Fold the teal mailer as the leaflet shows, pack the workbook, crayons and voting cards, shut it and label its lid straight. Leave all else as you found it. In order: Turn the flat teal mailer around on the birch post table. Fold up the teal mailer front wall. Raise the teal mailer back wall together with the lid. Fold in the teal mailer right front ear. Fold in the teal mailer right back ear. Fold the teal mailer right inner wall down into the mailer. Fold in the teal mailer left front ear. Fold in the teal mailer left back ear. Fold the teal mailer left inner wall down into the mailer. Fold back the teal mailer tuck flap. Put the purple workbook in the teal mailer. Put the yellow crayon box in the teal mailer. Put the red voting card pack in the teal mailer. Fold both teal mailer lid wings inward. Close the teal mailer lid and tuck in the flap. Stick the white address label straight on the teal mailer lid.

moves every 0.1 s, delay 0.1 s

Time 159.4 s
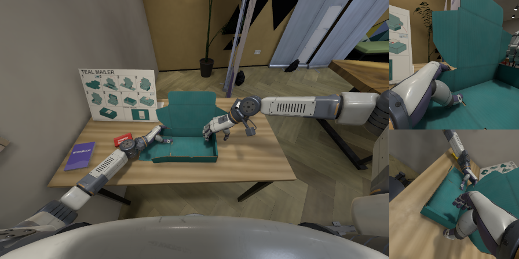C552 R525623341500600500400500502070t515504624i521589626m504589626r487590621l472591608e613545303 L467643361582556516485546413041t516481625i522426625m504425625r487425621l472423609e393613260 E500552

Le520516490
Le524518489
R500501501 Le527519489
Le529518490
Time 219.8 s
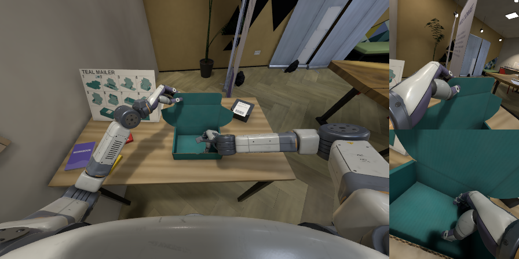C551 R514646348474596505502496600080t518498624i521593626m504594624r489594621l472596606e604575305 L484584368586542528502553415000t520458623i522444626m505450624r488452620l472451609e404616273 E500552

L503513501516501501500t496483493i498518493m500502499
L504513502516501501500
L506514503515501501500
L506515505513500501500t493484493i495519493
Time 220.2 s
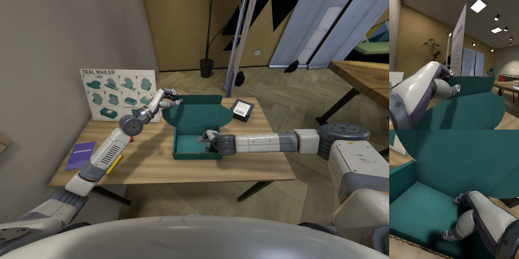C551 R514646348474596505502496600080t518498624i521593626m504594624r489594621l472596606e604575305 L484585367586535536501570429000t521457623i525443627m505450624r488452620l472451609e397612271 E500552

L502517506512498501500
L501519505513499502500t493486494e484469518
L501519504515500502500i498523490m500505497
L501519504516501502500
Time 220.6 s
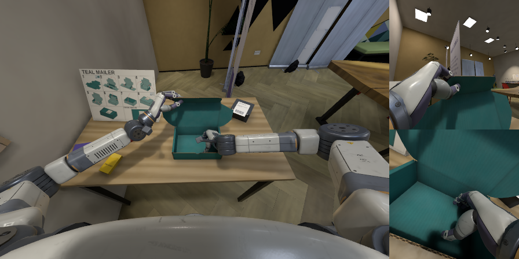C551 R514646348474596505502496600080t518499624i521593626m504595624r489594621l472596606e604575306 L484588368586527544502584446000t520455622i521442627m505447625r488451620l472451609e383593280 E500552

L501520505516500501500t493489495i499524490m500507497
L501520506515500501500
L501520506515500502500t492489495i500522491r501503499
L501519507515500502500i498520491m500508496r501505498
